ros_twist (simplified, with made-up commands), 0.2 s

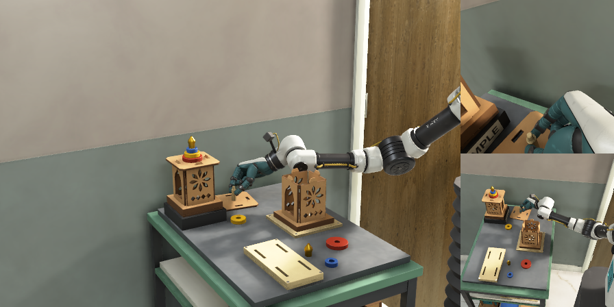R 596 -582 58, 69 25 -68, 34 -94 0, 2, tips 15 34 124, 16 56 125, 6 44 67, -9 40 59, -21 40 54. Base. Camera 1238 1063 748, -34 -89 -31, -93 37 -2

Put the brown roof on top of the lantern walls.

twist: {linear: {x: -0.001, y: 0.003, z: 0.032}, angular: {x: -0.04, y: 0.00, z: 0.04}}
gripper: {position: 0.000}
thumb: {thumb_x: 0.000, thumb_y: 0.000, thumb_z: 0.000}
index: {index_x: 0.000, index_y: 0.000, index_z: 0.000}
middle: {middle_x: 0.000, middle_y: 0.001, middle_z: -0.014}
ring: {ring_x: 0.000, ring_y: 0.000, ring_z: 0.000}
little: {little_x: -0.002, little_y: 0.004, little_z: -0.006}
cmd_vel: {linear: {x: 0.000, y: 0.000}, angular: {z: 0.00}}
